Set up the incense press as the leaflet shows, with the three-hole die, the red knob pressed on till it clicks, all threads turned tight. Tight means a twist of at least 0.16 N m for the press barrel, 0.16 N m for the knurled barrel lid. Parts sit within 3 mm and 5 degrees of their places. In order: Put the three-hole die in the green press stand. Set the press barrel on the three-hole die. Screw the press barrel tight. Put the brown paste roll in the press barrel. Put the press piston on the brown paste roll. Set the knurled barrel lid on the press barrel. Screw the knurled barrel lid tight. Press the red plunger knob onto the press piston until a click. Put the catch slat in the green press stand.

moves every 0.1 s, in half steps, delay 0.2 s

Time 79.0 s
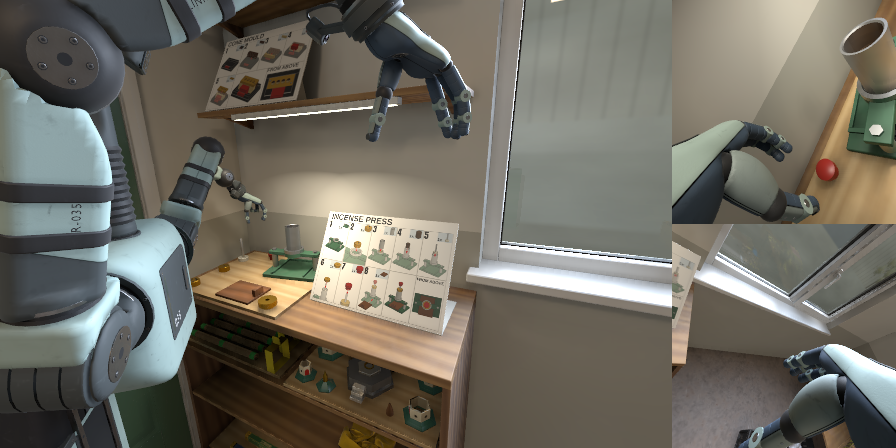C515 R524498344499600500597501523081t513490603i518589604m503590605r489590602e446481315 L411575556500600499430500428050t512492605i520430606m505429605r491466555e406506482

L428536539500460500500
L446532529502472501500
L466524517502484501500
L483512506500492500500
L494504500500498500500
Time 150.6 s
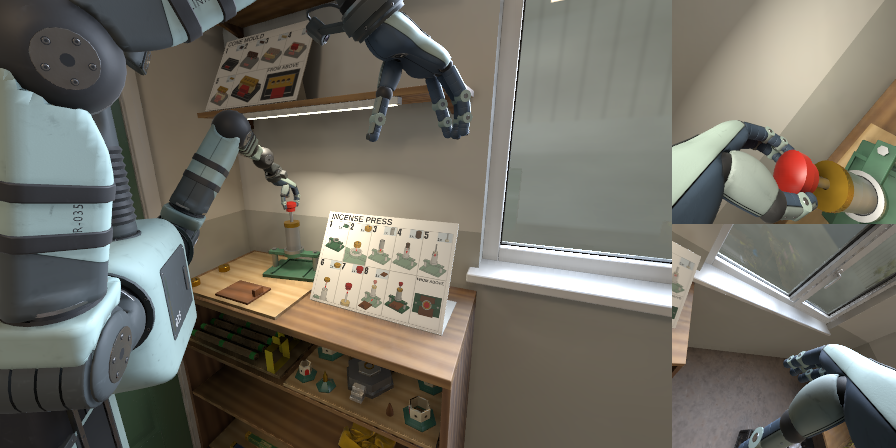C515 R524498344499600500597501523081t513490603i518589604m503590605r489590602e446481315 L455556531501600500446500416045t513491604i521433605m504433605r491464547e437491446

Lt500501500i500498500m501498500r500501505
L499494497t500497500i500502500m500502500
L499482497t500493500i500506500m500506500
L496468494500502500500t500490500i500508500m500509500r500500501
L484452473497512501500t500495500m500505500
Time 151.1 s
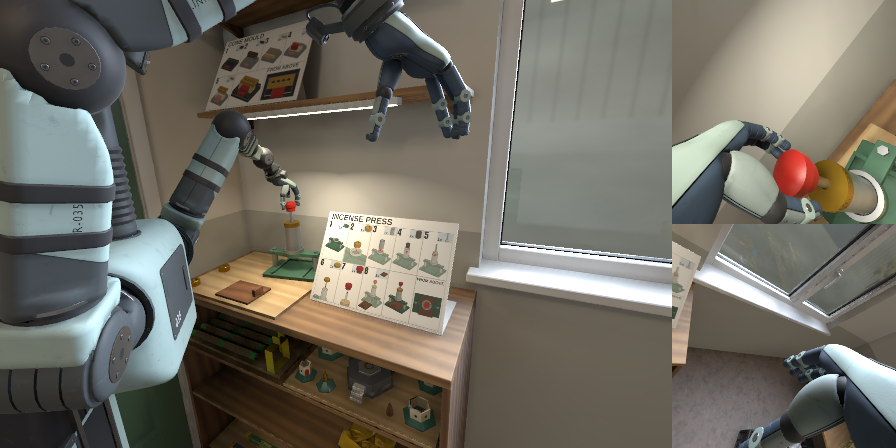C515 R524498344499600500597501523081t513490603i518589604m503590605r489590602e446481315 L455555531501600500446500416056t513495604i520426605m505426605r492466555e436490445

L472446449497524503500t500496500i500505500m500505500
L458468425494536504500t500497500i500505500m500504500
L451502409493546506500t500496500
L452534410493554508500t500492499i500504499m500504499
L460554419492558510500t499500500i500501500m500501500
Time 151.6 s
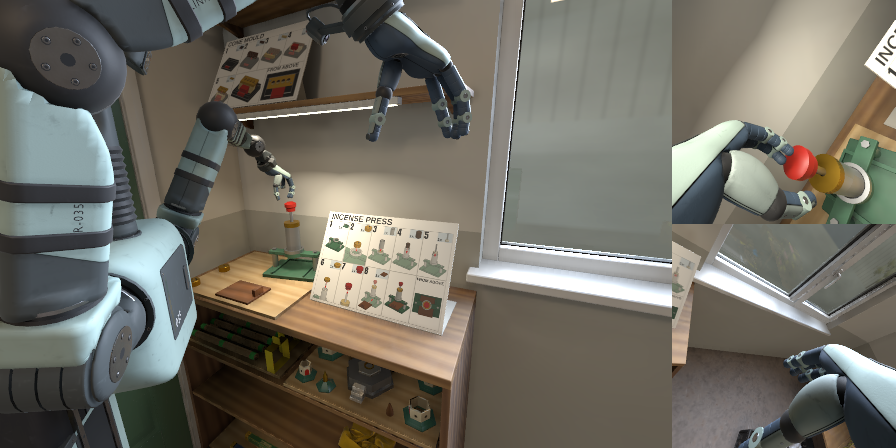C515 R524498344499600500597501523081t513490603i518589604m503590605r489590602e446481315 L449546519498600497430496428038t513487604i520436605m505436605r492466555e428484438

L464568429491560512500t500501500
L466574436493560512500t500502500i500499500
L468580441496562511500e523516530
L471582445498562512500
L475586448500560513500
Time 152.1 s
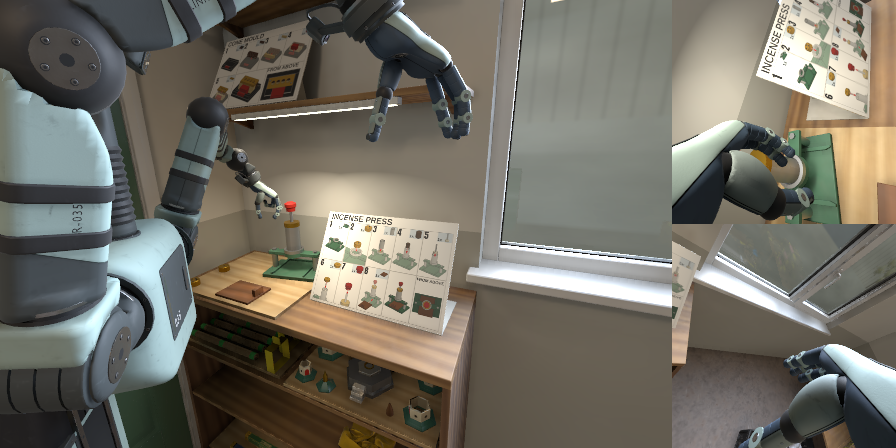C515 R524498344499600500597501523081t513490603i518589604m503590605r489590602e447481316 L438563499486599495404485475035t512485604i520437605m505437605r492466555e428485442

L478592451500560513500
L478596456502556511500
L479598458503552510500
L481590465504542508500
L486576475504532506500
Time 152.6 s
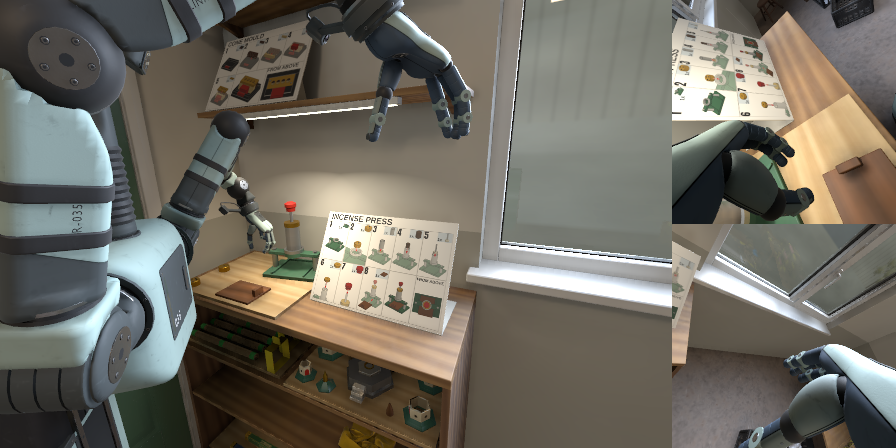C515 R524498344499600500597501523081t513490603i518589604m503590605r489590602e447481315 L432587487475597506407474527035t513485604i520437605m505437605r492466555e439494451

L491554484503522503500e532538523
L495534492501512503500
L498516495
hold
hold
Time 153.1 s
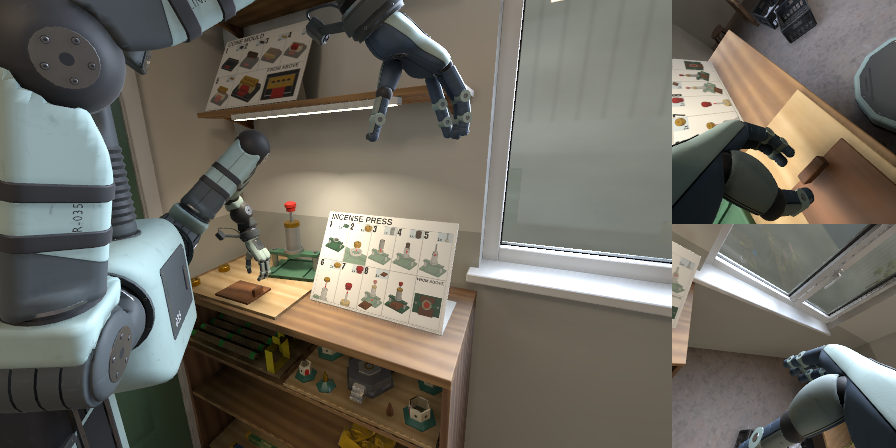C515 R524498344499600500597501523081t513490603i518589604m503590605r489590602e446481315 L429603482473595514417470546035t513485604i520437605m505437605r492466555e446503457

hold
hold
hold
L502498501
hold
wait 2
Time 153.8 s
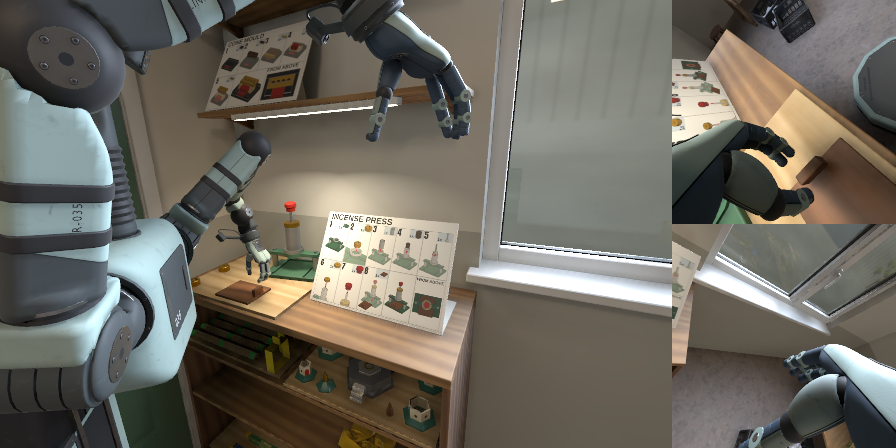C515 R524498344499600500597501523081t513490603i518589604m503590605r489590602e446481315 L430603483473595514417470546035t513485604i520437605m505437605r492466555e446503456

L498518495500502500500t500497501i500503501m500504500
L498538495t500493501i500506501m500507500
L497548497t500490500i500509500m500510500
L499548497t500489500m500506500
L499538497t500495500i500507500m500506500
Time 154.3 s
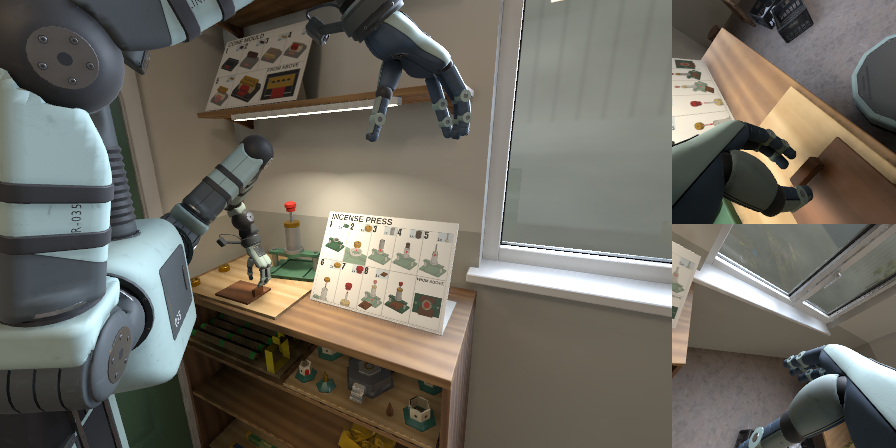C515 R524498344499600500597501523081t513490603i518589604m503590605r489590602e446481315 L430610482473595514417470547023t513479605i520443606m505444606r492466555e447507460

L498522499t500496500i500505500
L498508499t501490496i499505498m500506497r500500499
Lt503476490i498510496m499511495r500500498
Lt503473487i498511495m499512494r500500497
Lt503475489
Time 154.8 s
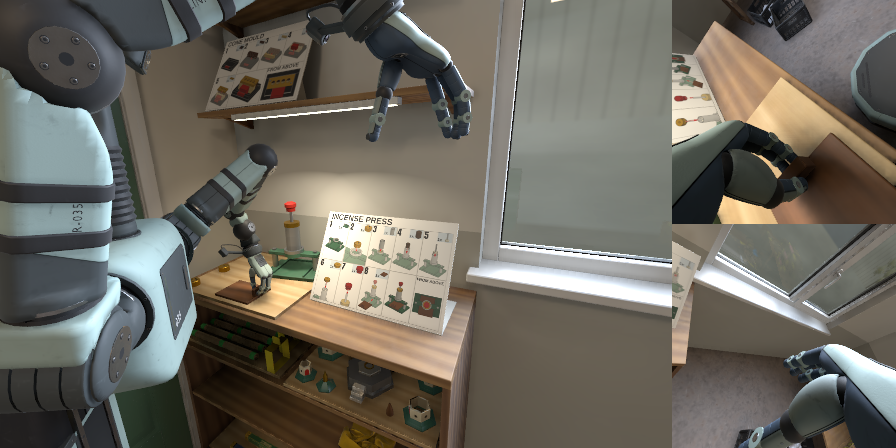C515 R524498344499600500597501523081t513490603i518589604m503590605r489590602e446481315 L430616482473595514417470547010t513472604i520449605m505449605r492466554e448511464

Lt503474488i498512495m499513494r500500498
Lr500500498
Lt503476489i498512496r500500498
Lt503477490i499511496m500512495r500500498
Lt503479491i499510496m501511495r500500498
L499492497t503480492i499509497m501510496r500499498
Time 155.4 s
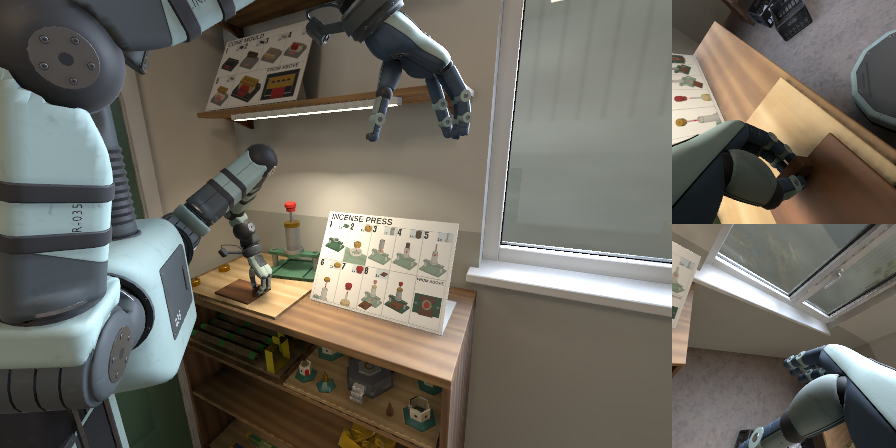C515 R524498344499600500597501523081t513490603i518589604m503590605r489590602e446481315 L430616482473595514417470547009t512471604i519449605m504449605r492466550e448511464

L497484497500502500500t502482493r500499498
L497476497500512500500t502483493i499508497m499509496
L499472497501524498500t501484494r500499499
L499472497499536497500t501485495i499507498m499508497
L497474497499546497500t501484494m499508496r500499499
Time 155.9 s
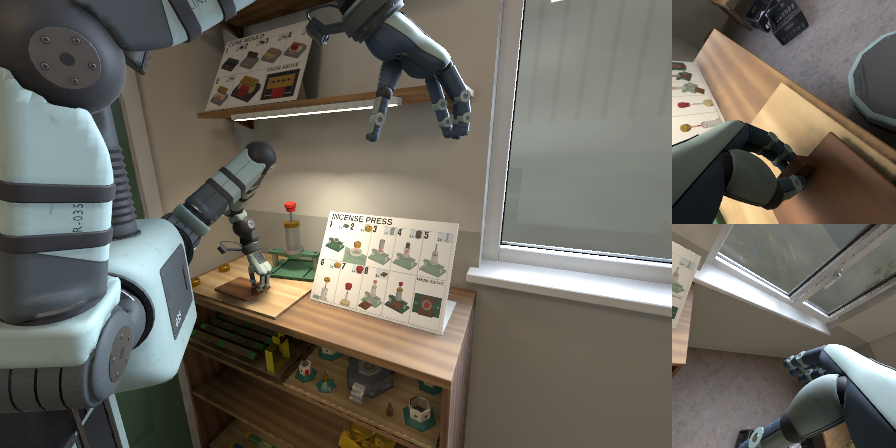C515 R524498344499600500597501523081t513490603i518589604m503590605r489590602e446481315 L430612482474595515420470552010t513472604i520449605m506449605r492465548e447509463

L500478496499552497500t502482493m499509496e513500481
L502480494498554499500m499508496
L502482494498554499500i499508497
L503482493498554499500m500509496
L505484493498554499500t502481493i499509497
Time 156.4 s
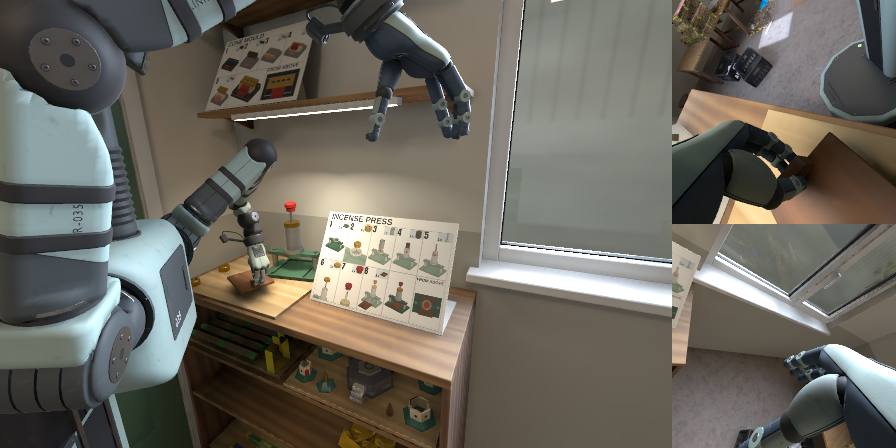C515 R524498344499600500597501523081t513490603i518589604m503590605r489590602e446481315 L431606481486596523454473585010t513472604i520449605m505449605r492464547e449507457

L507486492498554499500t502480492i498509497
L510488491496554499500m499510496
L510490489496552499500
L511490487497550501500m500509496
L512490490499546502500t501481493m500509496
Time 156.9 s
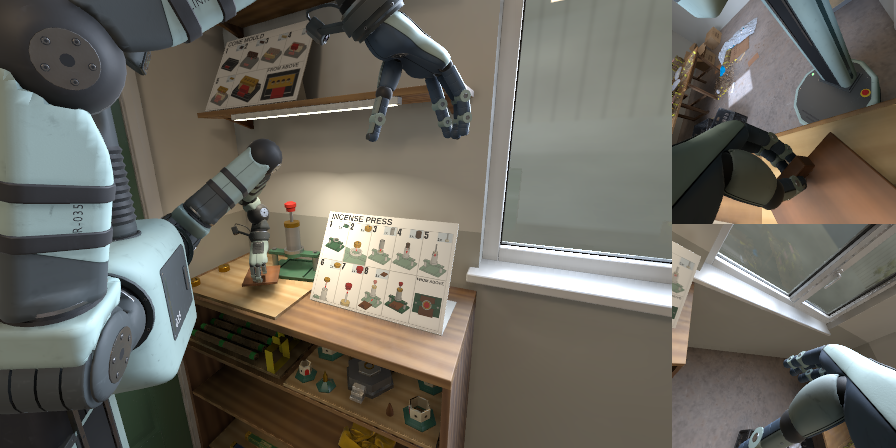C515 R524498344499600500597501523081t513490603i518589604m503590605r489590602e446481315 L433603480499597523500477597010t513472604i519449605m505450605r492464547e454508451

L512490490500538500500
L510492491498528499500
L505500493498516499500t501482493i499507497m500508496e502496490
L501504498500508500500t501483494i499507498m500508497e496494499
L498504499t501484494e497496501
